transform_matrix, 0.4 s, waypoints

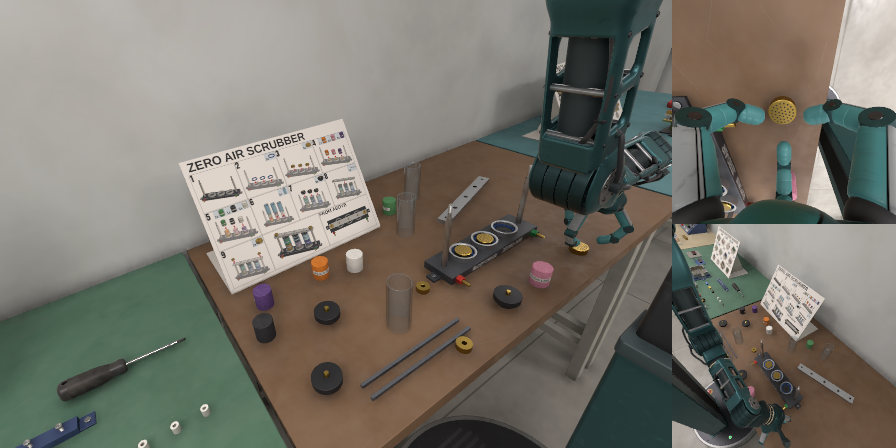R 140 -364 832, 0 0 -100, -85 52 0, 48, tips 0 -32 137, 28 16 137, -28 16 136. Base. Camera -113 436 1336, 72 -45 -53, -57 -82 -8
matrix: -0.522 -0.853 0.000 0.140 -0.853 0.522 -0.003 -0.364 0.002 -0.001 -1.000 0.832; gripper: 0.048; thumb: 0.000 -0.032 0.137; index: 0.028 0.016 0.137; middle: -0.028 0.016 0.136
base: 0.000 0.000 0.000

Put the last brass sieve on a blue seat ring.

matrix: -0.522 -0.853 0.000 0.141 -0.853 0.522 -0.003 -0.367 0.003 -0.001 -1.000 0.800; thumb: 0.000 -0.033 0.137; index: 0.028 0.017 0.136
base: 0.000 0.000 0.001
